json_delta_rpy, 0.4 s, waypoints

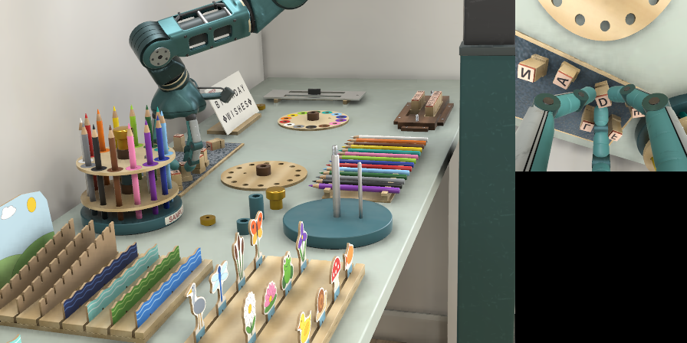R 426 228 43, 0 0 -100, 11 99 0, 17, tips 0 -16 153, 16 9 152, -14 8 152. Base. Camera -179 1640 515, 30 -90 -31, -95 -29 -6

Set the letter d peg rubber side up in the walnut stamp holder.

{"arm": {"position": {"x": 2.3, "y": -4.3, "z": 38.8}, "rotation": {"roll": -0.1, "pitch": 0.1, "yaw": 13.9}, "grip": 0.01, "thumb": {"thumb_x": 0.0, "thumb_y": 8.8, "thumb_z": -4.1}, "index": {"index_x": -10.8, "index_y": -6.1, "index_z": -5.1}, "middle": {"middle_x": 10.4, "middle_y": -5.9, "middle_z": -5.7}}}
